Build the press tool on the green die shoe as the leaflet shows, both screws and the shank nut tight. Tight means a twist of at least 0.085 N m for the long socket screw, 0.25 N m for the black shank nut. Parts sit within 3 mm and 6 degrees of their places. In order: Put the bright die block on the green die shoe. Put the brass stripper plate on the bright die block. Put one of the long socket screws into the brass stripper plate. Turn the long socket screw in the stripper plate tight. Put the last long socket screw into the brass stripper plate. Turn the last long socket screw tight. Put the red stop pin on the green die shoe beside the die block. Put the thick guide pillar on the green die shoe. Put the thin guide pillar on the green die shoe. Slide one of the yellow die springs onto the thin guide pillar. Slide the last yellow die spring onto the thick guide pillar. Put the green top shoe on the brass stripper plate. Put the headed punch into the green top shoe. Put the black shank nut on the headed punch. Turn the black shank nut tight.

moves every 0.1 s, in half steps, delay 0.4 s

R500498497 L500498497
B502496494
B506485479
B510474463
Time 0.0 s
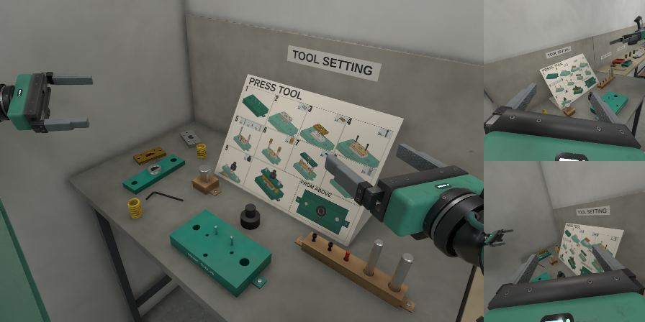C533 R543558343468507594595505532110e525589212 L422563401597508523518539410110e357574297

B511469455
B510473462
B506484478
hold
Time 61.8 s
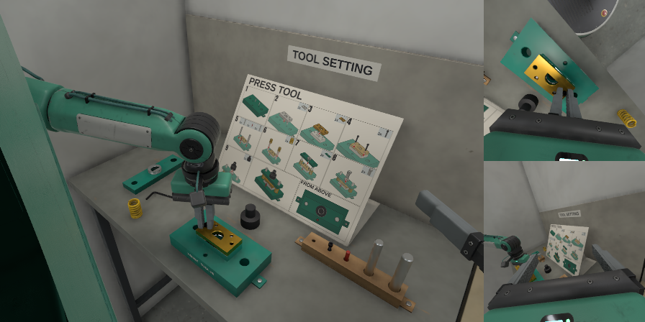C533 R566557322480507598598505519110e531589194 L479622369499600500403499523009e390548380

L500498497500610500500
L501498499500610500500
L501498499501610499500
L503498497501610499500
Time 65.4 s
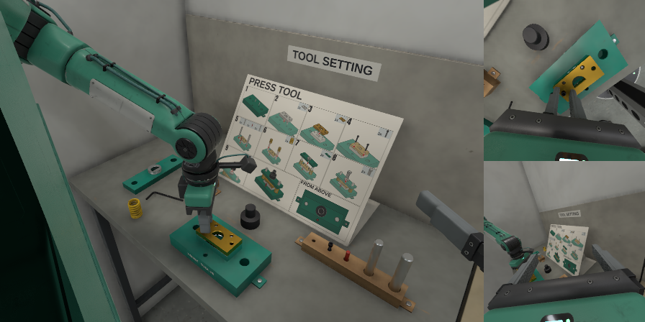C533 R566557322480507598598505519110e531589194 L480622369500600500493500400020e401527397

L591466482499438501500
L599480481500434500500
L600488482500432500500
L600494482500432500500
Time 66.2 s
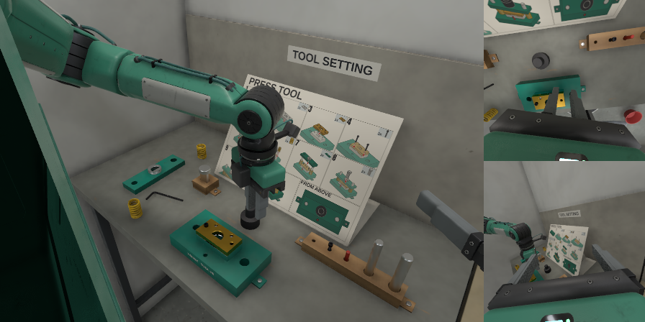C533 R566558322480507598598505519110e531589194 L509609365499600499557500418023e420539397

L579514484500446500500
L570522487501452499500
L559530490501458499500
L541538492501470499500
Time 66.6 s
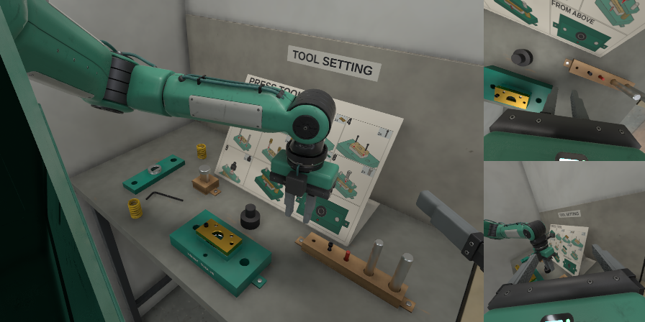C533 R566557322480507598598505519110e531589194 L529610362499600499588500453026e439550392

L520542494500486500500
L506534497500496500500
L500516500500498497500
L499502499
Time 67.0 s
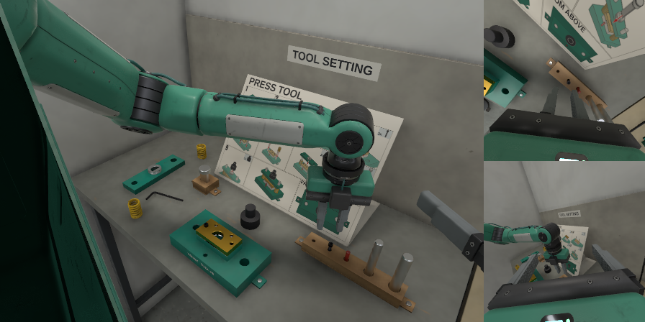C533 R566557322480507598598505519110e531589194 L544616360499600500599501486026e453557385

hold
hold
hold
hold
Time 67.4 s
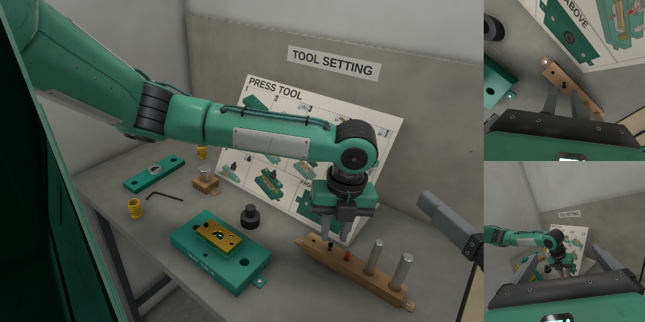C533 R566557322480507598598505519110e531589194 L545622360500600499600500490026e455560381

L497496500
hold
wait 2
L497514500501500501500
L497530503501500501497
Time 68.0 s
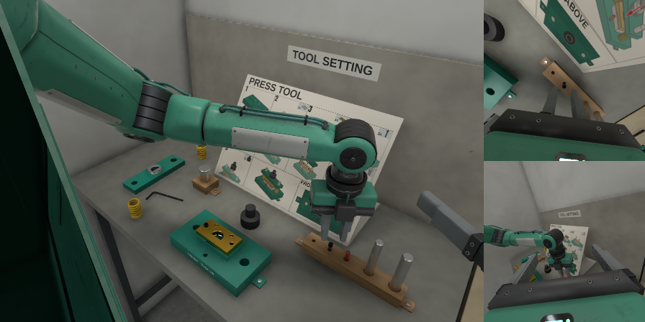C533 R566558322480507598598505519110e531589194 L545621360500600500600500490026e455560382

L499532501
L499524499
L499514499
hold
hold
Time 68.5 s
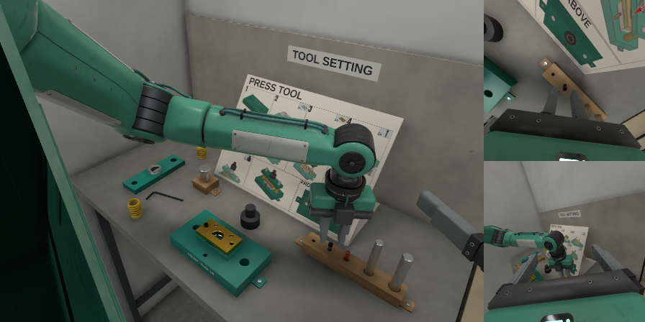C533 R566557322480507598598505519110e531589194 L545624360500600500600500490025e455561381

L497498497500500500477
hold
L499498499
hold
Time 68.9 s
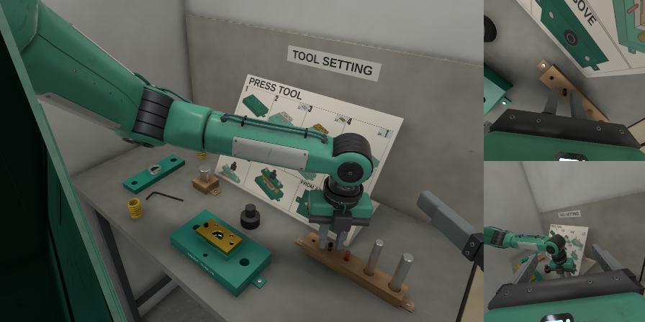C533 R566557322480507598598505519110e531589194 L545628360499600500600501490023e455562380

hold
hold
L499476499
L497454497
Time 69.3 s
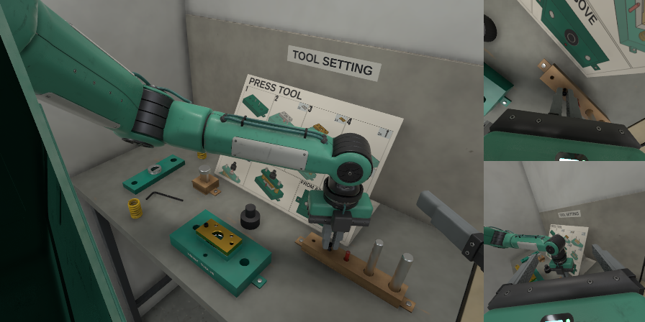C533 R566557322480507598598505519110e531589194 L545628360499600500600501490009e455562380

L489436497500494500500
L474430498500484500500
L448434497500464500500
L421448494500444500500
L405462495500434500500
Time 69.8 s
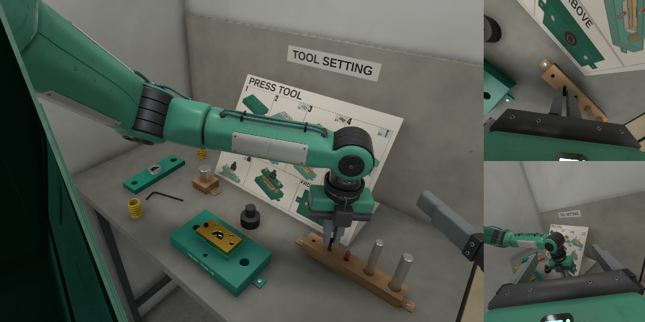C533 R566557322480507598598505519110e531589194 L545624360500600500600500490009e455560381

L399472495499430501500
L401480494499430501500
L402486493499430501500
L406490494499432501500
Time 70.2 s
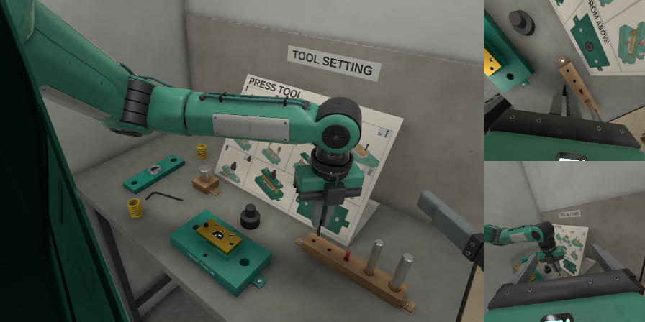C533 R566558322480507598598505519110e531589194 L535611360500600500599500515009e445559385

L411496495500436500500
L419506495500442500500
L431518495500450500500
L455530495499466501500
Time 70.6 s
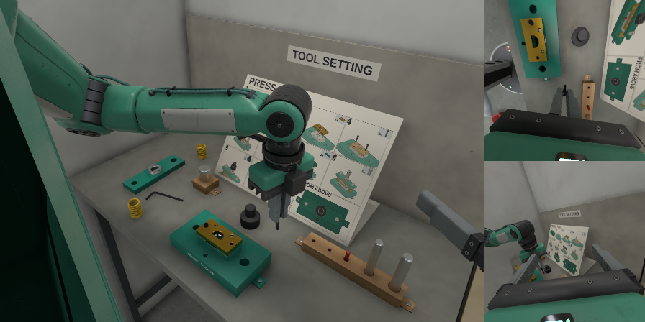C533 R566557322480507598598505519110e531589194 L514606359500600500578500563009e425559385

L476536496499484501500
L491524497500494500500
hold
hold
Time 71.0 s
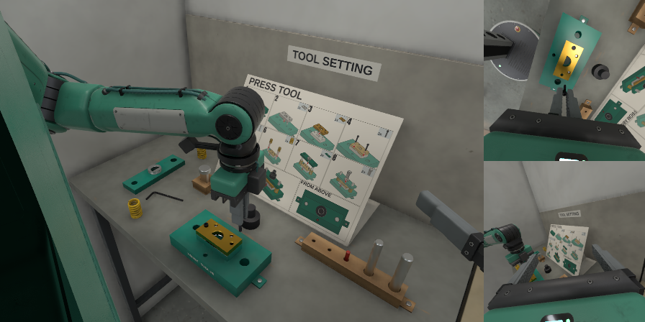C533 R566557322480507598598505519110e531589194 L496607358500600500544500590009e407556383

hold
hold
hold
L501504499497500503500
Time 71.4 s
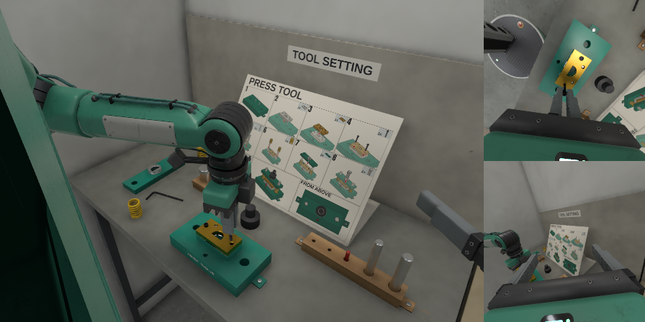C533 R566558322480507598598505519110e531589194 L493612357500600500537500593009e404556381

L501508499496500504500
L500508497
L500508497
L498510496
L498510496
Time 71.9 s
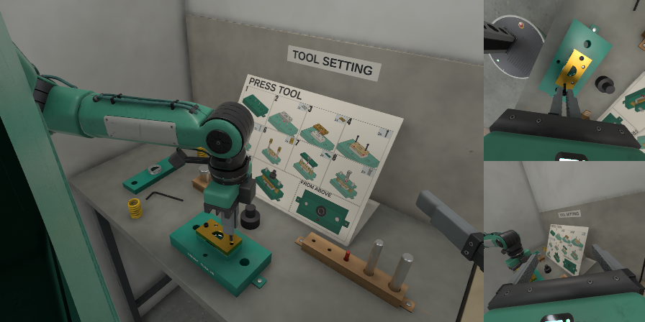C533 R566557322480507598598505519110e531589194 L493613357498600498537502593009e404556381

L499510499
L499508499
L499508499
L500508497
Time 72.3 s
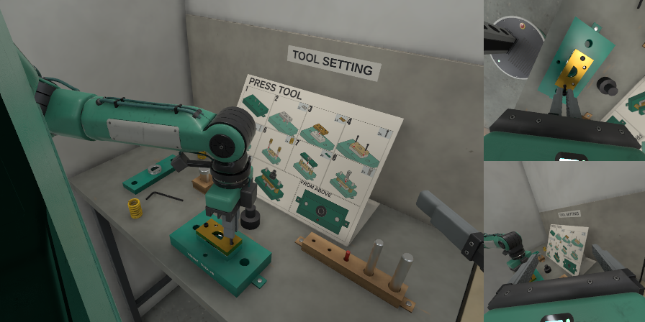C533 R566557322480507598598505519110e531589194 L494615357498600498537503593009e405557381

L500510497
L500510497
L499508499
L499508499
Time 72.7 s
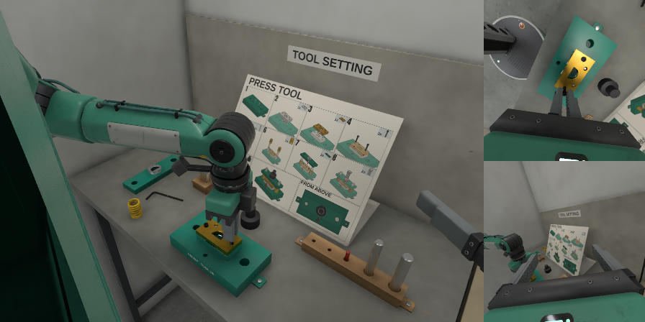C533 R566558322480507598598505519110e531589194 L493617357498600498537503593009e405558380

L499510499
L500510497
L500508497
L499508499
